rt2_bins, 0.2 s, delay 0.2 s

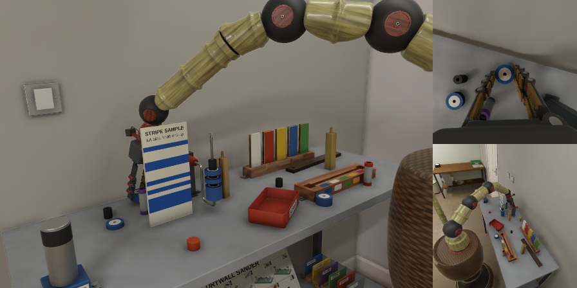R 807 419 42, 37 6 -93, 19 -98 0, 46. Camera -116 905 442, 72 -64 -25, -67 -74 -4

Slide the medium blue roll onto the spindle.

0 124 121 166 128 129 123 175
